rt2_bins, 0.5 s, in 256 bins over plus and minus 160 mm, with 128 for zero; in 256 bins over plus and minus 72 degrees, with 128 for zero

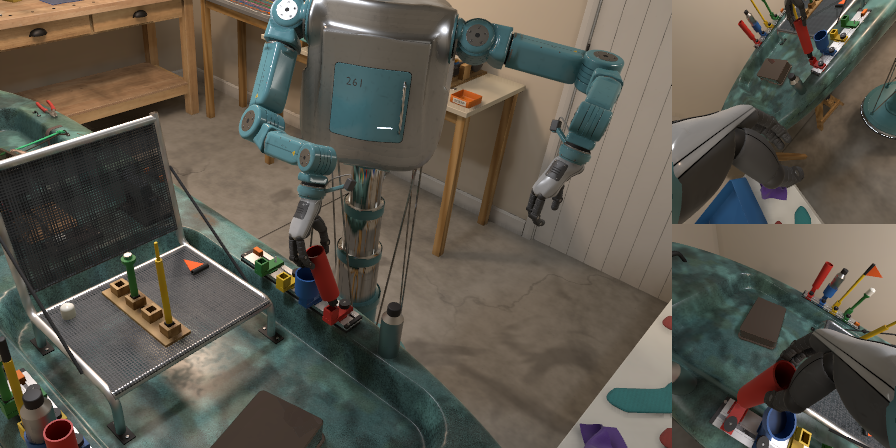R 505 -30 200, -7 34 -94, 85 -48 -24, 39, tips 15 19 124, 24 72 125, 6 73 125. L 364 459 336, -24 20 -95, -73 61 31, 40, tips 15 -19 124, 24 -74 125, 6 -74 126. Base. Camera 1637 217 1066, -82 -15 -55, -22 97 6

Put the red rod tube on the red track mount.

0 126 126 119 128 128 128 191 128 128 128 128 128 128 128 128 128 128 128 128 128 128 128 149 128 128 128 128 128 128 128 128 128 128 128 128
